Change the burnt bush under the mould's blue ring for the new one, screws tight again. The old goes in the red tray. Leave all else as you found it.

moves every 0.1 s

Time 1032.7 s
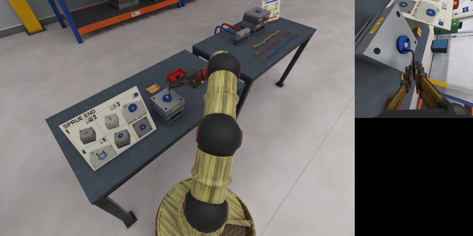C552 R492682455414550514451413508005e536585362

R500495498
R500493498
R500491498
R500485499
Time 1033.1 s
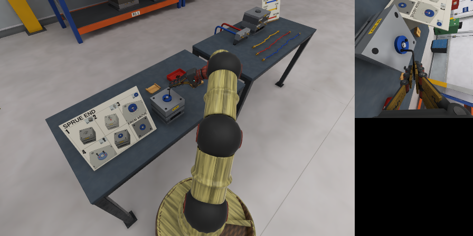C552 R492680455414550514451413508005e536584361

R500482499501500499500
R500484499502499497500
R499490500503498495500
R497496501503496491500
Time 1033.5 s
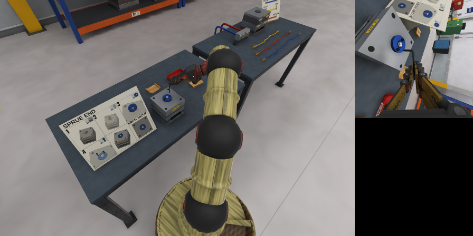C552 R492675456416553514447415505005e534580359

R496500503504495488500
R495500504506494485500
R494500504507493483500
R494500504507492480500
